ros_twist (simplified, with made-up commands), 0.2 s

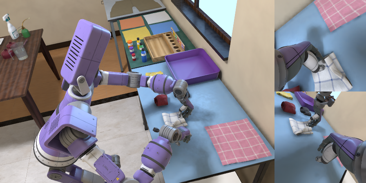R 526 -82 851, 2 2 -100, 74 67 3, 20, tips 15 29 125, 21 64 125, 4 64 125, -13 65 122. L 588 139 795, -45 -10 -89, -87 -17 46, 22, tips 15 -28 124, 21 -65 126, 4 -65 125, -12 -66 122. Base. Camera 367 -804 1876, -2 75 -66, 99 -9 -13

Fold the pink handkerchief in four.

right_twist: {linear: {x: 0.000, y: 0.000, z: 0.000}, angular: {x: 0.00, y: 0.00, z: 0.00}}
right_gripper: {position: 0.020}
right_thumb: {thumb_x: 0.000, thumb_y: 0.000, thumb_z: 0.000}
right_index: {index_x: 0.000, index_y: 0.000, index_z: 0.000}
right_middle: {middle_x: 0.000, middle_y: 0.000, middle_z: 0.000}
right_ring: {ring_x: 0.000, ring_y: 0.000, ring_z: 0.000}
left_twist: {linear: {x: 0.014, y: -0.003, z: 0.004}, angular: {x: 0.05, y: -0.14, z: -0.10}}
left_gripper: {position: 0.030}
left_thumb: {thumb_x: 0.000, thumb_y: 0.016, thumb_z: -0.001}
left_index: {index_x: 0.000, index_y: -0.013, index_z: 0.000}
left_middle: {middle_x: 0.000, middle_y: -0.017, middle_z: 0.000}
left_ring: {ring_x: 0.000, ring_y: -0.013, ring_z: 0.000}
cmd_vel: {linear: {x: 0.000, y: 0.000}, angular: {z: 0.00}}
